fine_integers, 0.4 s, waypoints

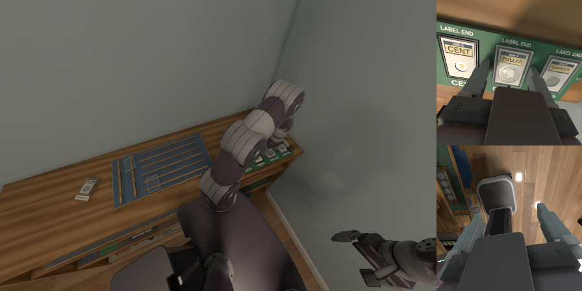R 304 -175 192, 0 0 -100, 0 -100 0, 94. L 453 283 29, 0 0 -100, 99 -14 0, 67. Base. Head 59 56. Camera -21 61 734, 29 47 -83, 85 -52 0
30447,-17480,19172,31412,0,-41,9400,45293,28332,2870,-23698,-20610,46,6724,0,0,0,10245,9834

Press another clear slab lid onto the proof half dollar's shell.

30382,-17487,19201,31412,-1,-21,9400,39040,31730,6095,-23780,-20860,-303,6424,3,3,-1,10225,9834
